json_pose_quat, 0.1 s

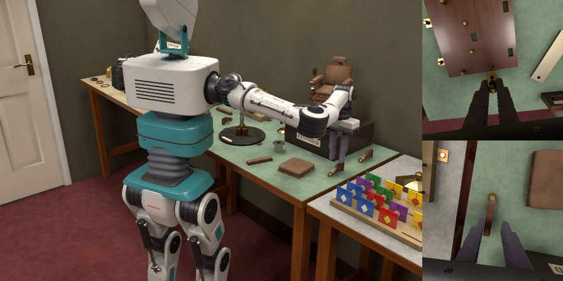R 293 -564 62, 0 0 -100, 35 94 0, 32. L 535 312 60, -11 4 -99, -38 -93 1, 14. Base. Camera -1134 -848 753, 79 46 -40, 49 -87 -4
{"right": {"position": [0.293, -0.564, 0.062], "rotation": [0.000, -0.180, -0.984, 0.000], "gripper": 0.032}, "left": {"position": [0.535, 0.312, 0.060], "rotation": [0.009, -0.979, 0.193, 0.058], "gripper": 0.014}, "base": [0.000, 0.000, 0.000]}

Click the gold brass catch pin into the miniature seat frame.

{"left": {"position": [0.535, 0.313, 0.055], "rotation": [0.013, -0.979, 0.193, 0.057], "gripper": 0.000}}
